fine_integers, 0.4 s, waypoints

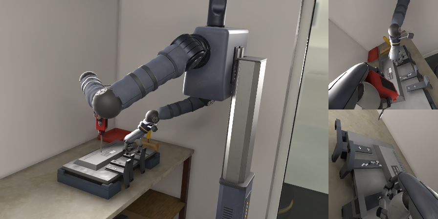R 443 -51 93, 0 0 -100, 70 71 0, 0, tips 18 34 106, 19 55 108, 6 43 68, -10 41 60, -21 40 55. L 456 177 330, 0 -2 -100, -26 97 -2, 36, tips 15 -22 124, 20 -73 125, 5 -73 125, -12 -69 122, -28 -69 109. Base. Camera -423 1335 794, 43 -86 -27, -88 -47 7
44283,-5088,9261,-11957,-29042,76,17,1757,3400,10640,1929,5506,10776,620,4330,6793,-1031,4096,6005,-2137,4007,5480,45620,17716,32987,4112,-31133,285,3623,1472,-2185,12424,2045,-7286,12537,490,-7330,12526,-1231,-6945,12179,-2788,-6905,10930,0,0,0

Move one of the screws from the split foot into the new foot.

44261,-5102,9272,-11958,-29042,73,743,1757,3100,10640,1829,6306,10776,620,4329,7310,-1029,3991,6326,-2148,3910,5799,45580,17718,33085,4113,-31141,281,2113,1444,-5068,11529,2024,-5500,12128,463,-6393,12278,-1182,-6471,12049,-2781,-6892,10928,1,-1,5
